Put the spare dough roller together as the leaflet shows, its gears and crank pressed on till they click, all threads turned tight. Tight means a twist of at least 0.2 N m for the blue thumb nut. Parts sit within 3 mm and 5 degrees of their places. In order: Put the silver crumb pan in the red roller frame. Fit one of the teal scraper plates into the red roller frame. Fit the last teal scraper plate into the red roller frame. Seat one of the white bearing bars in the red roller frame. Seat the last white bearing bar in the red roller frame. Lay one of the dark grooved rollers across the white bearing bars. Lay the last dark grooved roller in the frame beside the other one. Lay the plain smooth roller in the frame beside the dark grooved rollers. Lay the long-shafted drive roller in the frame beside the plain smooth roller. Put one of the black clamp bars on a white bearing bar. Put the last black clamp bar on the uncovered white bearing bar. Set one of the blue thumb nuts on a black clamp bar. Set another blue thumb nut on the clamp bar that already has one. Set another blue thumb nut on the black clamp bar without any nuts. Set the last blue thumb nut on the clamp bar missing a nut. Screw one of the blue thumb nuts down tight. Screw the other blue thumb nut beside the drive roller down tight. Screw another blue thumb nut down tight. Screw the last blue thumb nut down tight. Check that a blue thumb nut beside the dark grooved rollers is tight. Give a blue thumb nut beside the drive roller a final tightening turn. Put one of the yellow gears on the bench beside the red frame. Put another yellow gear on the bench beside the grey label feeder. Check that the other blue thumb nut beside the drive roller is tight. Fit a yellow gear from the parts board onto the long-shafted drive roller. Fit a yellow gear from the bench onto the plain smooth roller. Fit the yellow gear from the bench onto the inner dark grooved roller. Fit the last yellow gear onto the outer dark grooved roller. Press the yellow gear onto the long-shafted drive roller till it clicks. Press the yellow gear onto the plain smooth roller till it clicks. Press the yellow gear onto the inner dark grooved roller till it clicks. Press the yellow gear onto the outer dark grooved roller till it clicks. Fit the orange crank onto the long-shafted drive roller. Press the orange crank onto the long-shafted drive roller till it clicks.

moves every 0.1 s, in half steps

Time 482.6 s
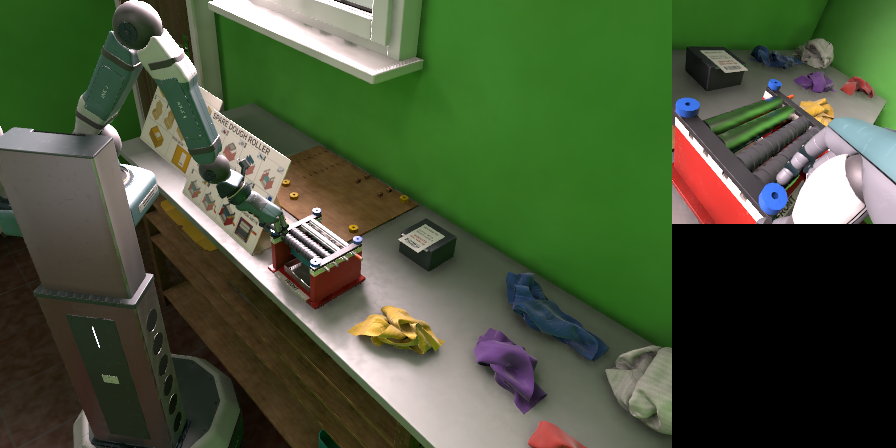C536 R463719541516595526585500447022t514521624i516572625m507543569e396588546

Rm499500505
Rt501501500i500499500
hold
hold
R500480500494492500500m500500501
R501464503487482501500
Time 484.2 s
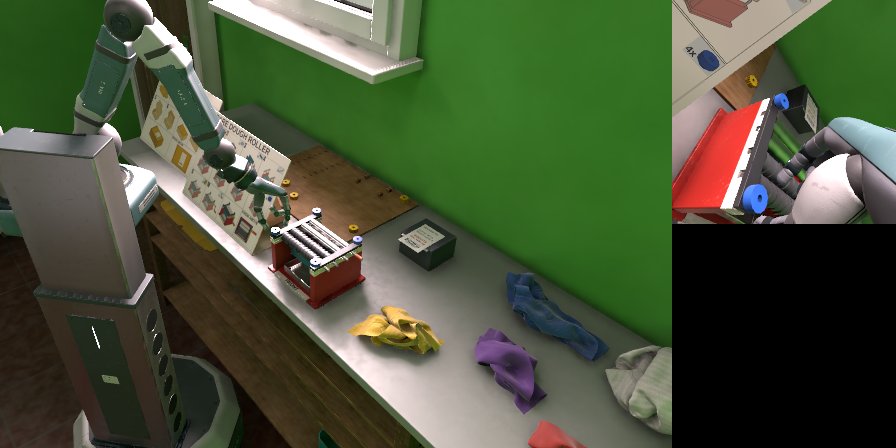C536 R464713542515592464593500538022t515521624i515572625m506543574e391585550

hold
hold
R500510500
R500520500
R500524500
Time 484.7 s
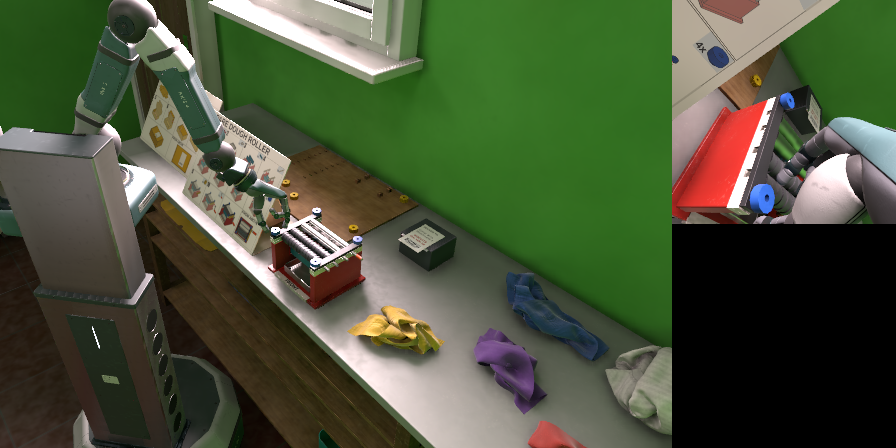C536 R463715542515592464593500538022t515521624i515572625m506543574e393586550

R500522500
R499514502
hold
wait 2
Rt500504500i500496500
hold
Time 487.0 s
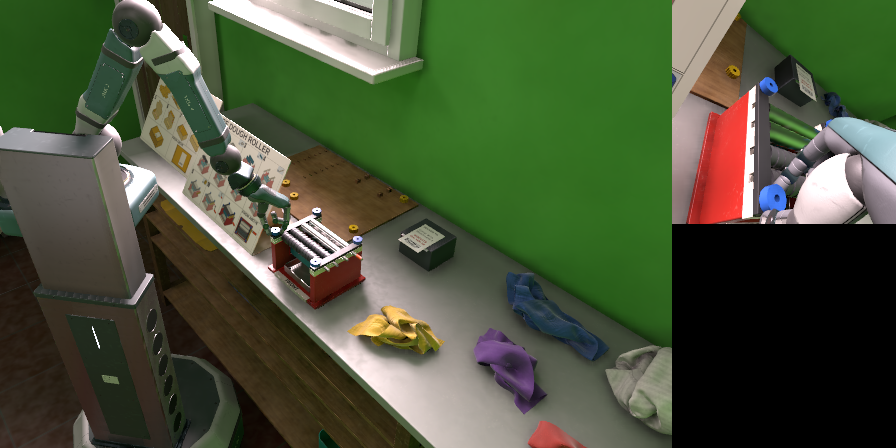C536 R464719542501599484600500509009t512529624i516561624m506543568e395587549

R498498493526538499500t508530488i505473487m500500497
R498500493520530499500t509531487i506472487m500500497
R498500495516526498500
R498500495516524498500i505472487m500501498
R498500495516524498500
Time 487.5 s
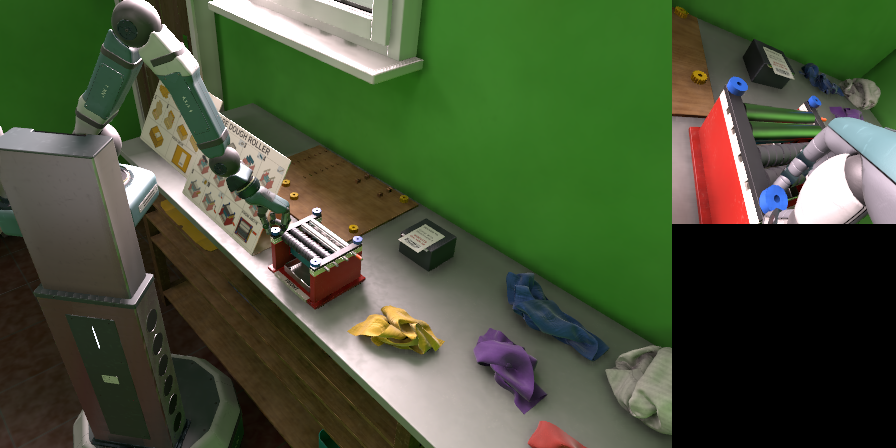C536 R464718542501600503598500482007t510530623i516561624m506544564e395587548

R496500494516524498500
R496500494511518498500t513530488m500501499
R498500495505510498500
hold
Rt515530488i504473487
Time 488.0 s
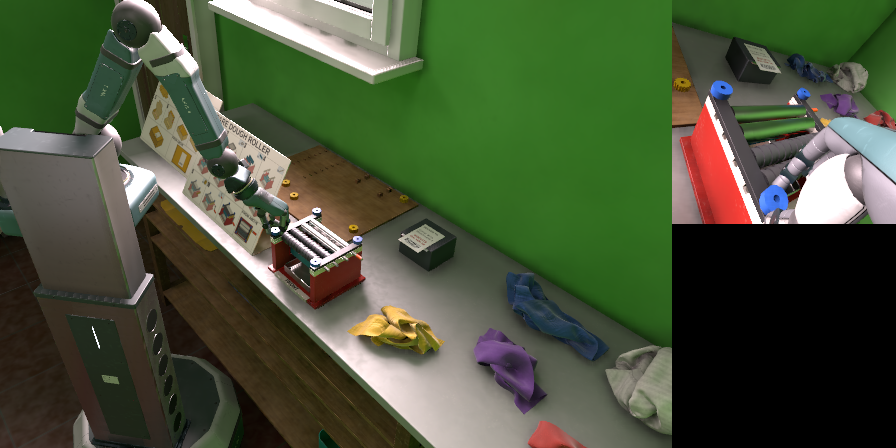C536 R463718542503599511595500470007t509531623i517561625m506545563e395587547

hold
Rt508516496i501485495
Rt499500500i499500500
Rt499498500i499502500
Rt500496500i500504500
Rt503491500i500508500m500500502
Rt505492501i499510500m500499506
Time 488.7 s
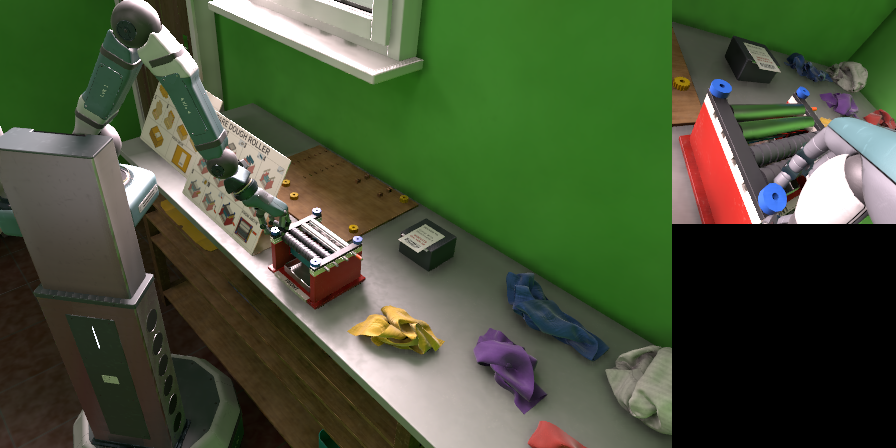C536 R463719542503599511595500470018t509524623i516568625m506545564e395587547

R500500500t505495501i499506500
Rt504499501m500500506
Rm500500506
Rt502500500
Rm500499503
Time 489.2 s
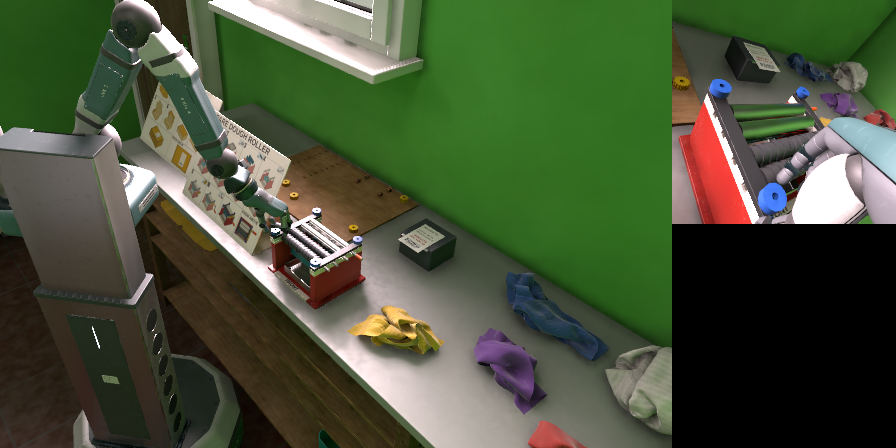C536 R463719542503599511595500470022t515521624i515573625m506544573e395587547

hold
Rm500500501
R500484500
R500458500497498501500
R518444486489488500500
R551450458474474501500
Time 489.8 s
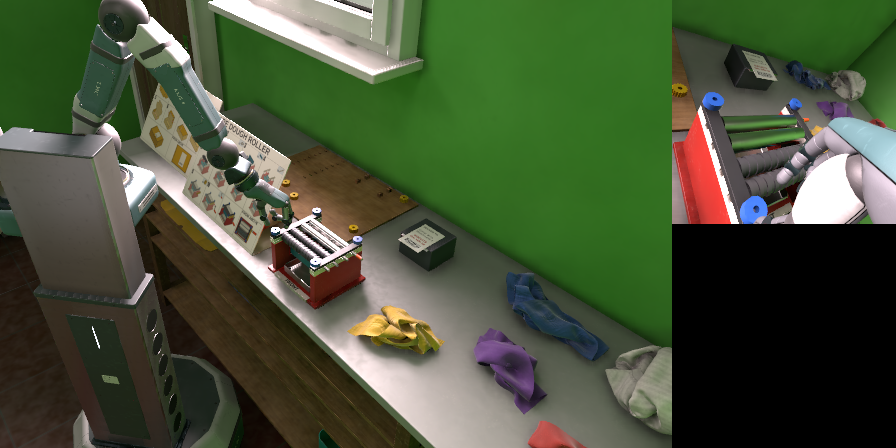C536 R464712540503600508596499473022t515521624i515573625m506544574e389584548

R578468432463464501500
R589486414459462501500
R583500408459464501500
R575510407461466502500
R559522420464470503500
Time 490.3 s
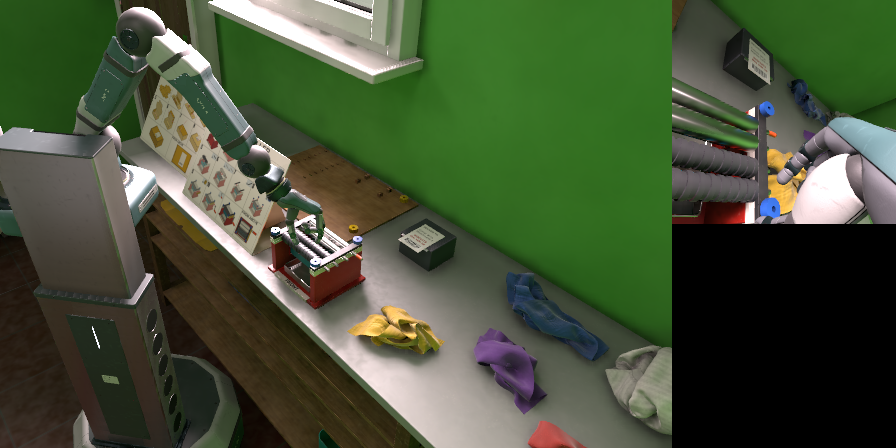C536 R485708519504597475600498505022t515521624i515573625m506544574e399590542

R540536442473478503500
R519534467483486500500
R505518487
hold
hold
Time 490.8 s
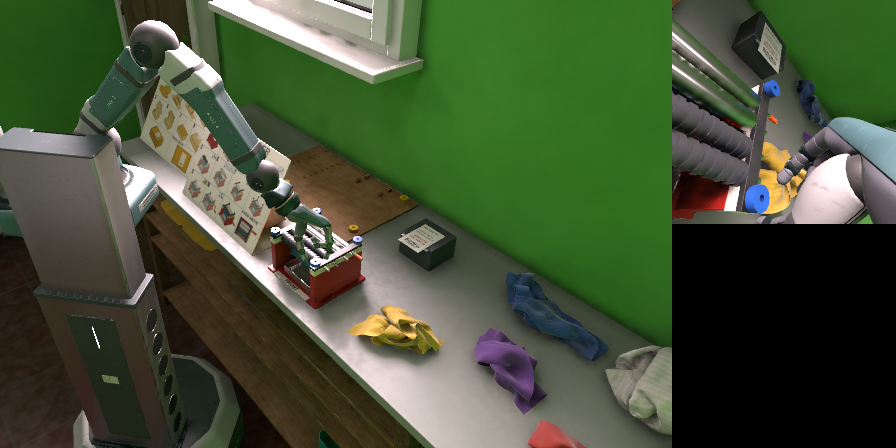C536 R490714510506593463599500517022t515521624i515573625m506544574e406595538

R500500500500500500500
R502510501
R502526501500498500500
R502530501
R500518500
hold
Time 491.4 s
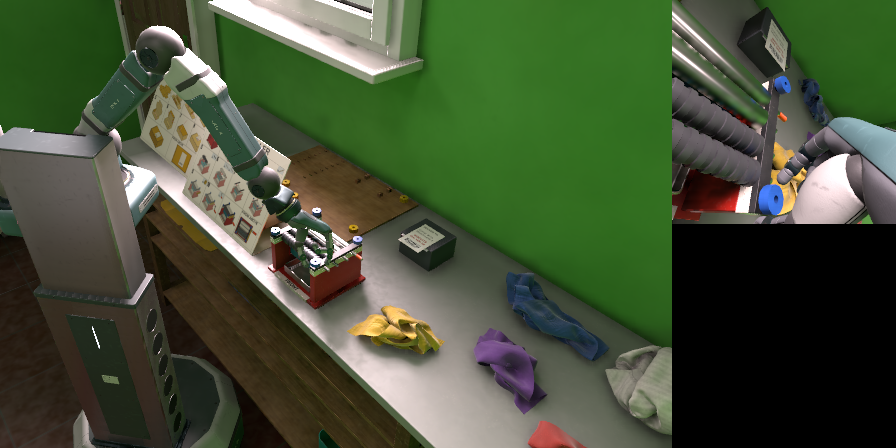C536 R491718510506592462598500517022t515521624i515573625m506544574e409598537

R497500501500500500500
hold
Rt500505500i499496500
hold
Ri500496500
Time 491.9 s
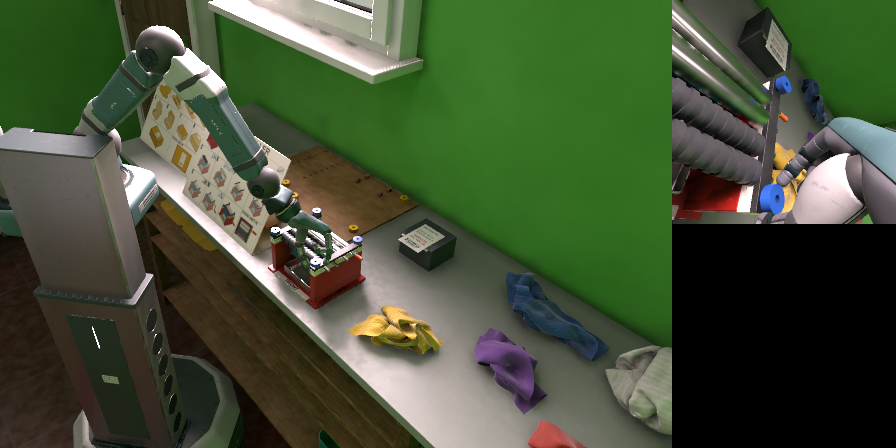C536 R490718510506592462598500517017t515525624i515570625m506544574e409598537

Rt500504500i500496500
Rt500504500i500496500
Ri500496500
Rt500499500i500496500
Rt500498500i500496500
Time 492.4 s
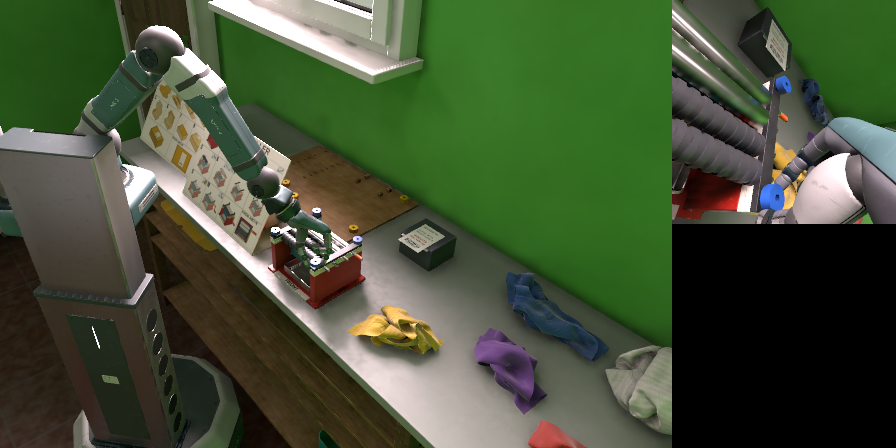C536 R490718510506592462598500517013t515526624i515564625m506544574e409598537

Ri500496500
Ri500495500
R500500500t501506499i501495499
Rt502518495i503484494m500500498
Rt502525492i504478490m500500497
Ri504479491m500500497
R501498498509510499500t502525491i504477490m500500497
R501498496527532502500t502528490i505474488m500500497
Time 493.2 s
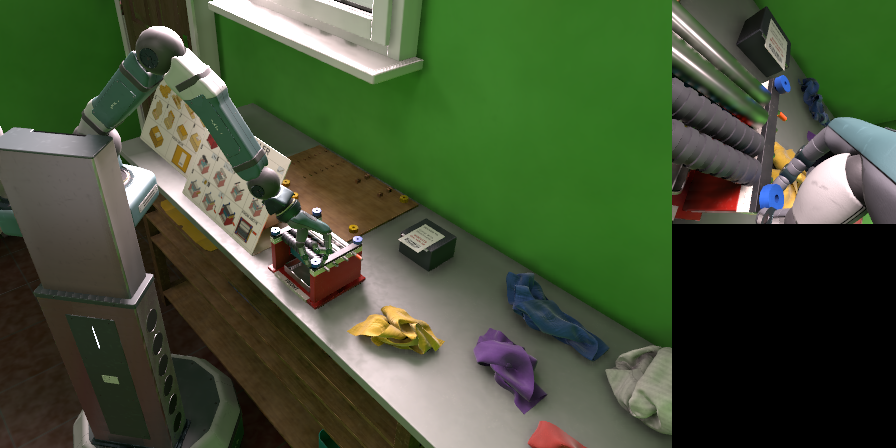C536 R491718510506593464599500515009t516528624i519561625m506544571e409598537

R500498494540548501500t503531488i503471486m500500497
R500500496543554500500t504532487i502470485m500500497
R498498493541554494500m500500497
R495498490538554491500m500500497
R493500491534550490500t512532487i506471486m500500497
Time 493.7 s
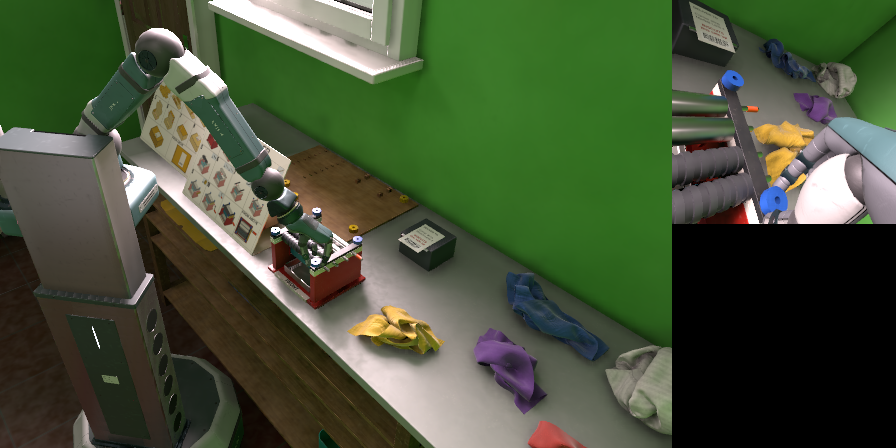C536 R491718510499600495597499474008t509529623i516560625m506544566e408598535

R493500491528542489500
R492500493521536489500m500501498
R491502495520532488500
R491502495520532486500
R491502495521532485500t515531487i506471486m500500499
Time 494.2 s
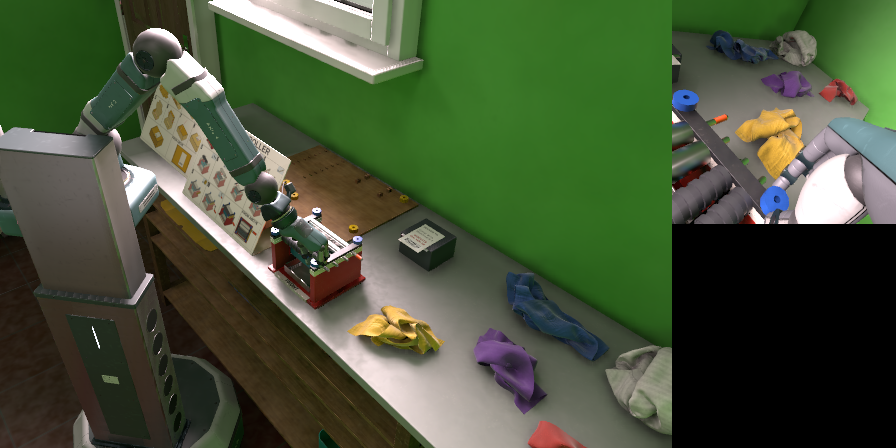C536 R491718510511598515583499443008t508530623i516560625m506545563e408598534

R491502495516526487500
R493502497508514495500
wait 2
Rt513524492i504477491
Rt504508498i501492497
Rt500499500i500501500
